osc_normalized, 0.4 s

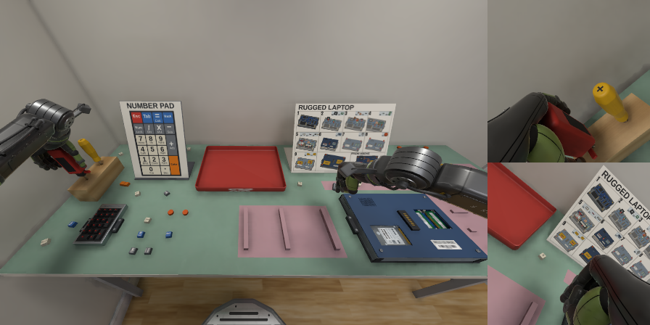R 430 -303 909, -1 0 -100, 100 -1 -1, 0, tips 21 44 80, 17 46 124, 6 43 75, -10 41 66, -23 39 59. L 526 605 935, 1 3 -100, -11 -99 -3, 65, tips 15 -9 124, 21 -93 125, 4 -84 125, -12 -84 122, -27 -85 109. Base. Head 0 42. Camera 105 0 1319, 74 0 -67, 0 -100 0

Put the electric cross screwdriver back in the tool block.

[0.001, -0.002, -0.001, 0.000, 0.000, 0.000, 1.00, 0.000, 0.000, 0.000, 0.000, 0.000, 0.000, 0.000, 0.000, 0.000, 0.000, 0.000, 0.000, 0.000, 0.000, 0.000, 0.001, 0.002, 0.000, 0.000, 0.000, 0.000, 0.40, 0.009, -0.121, -0.010, 0.000, 0.089, 0.006, 0.000, 0.042, 0.001, 0.001, 0.009, 0.000, 0.000, 0.008, 0.000, 0.000, 0.000, 0.000, 0.000, 0.000]
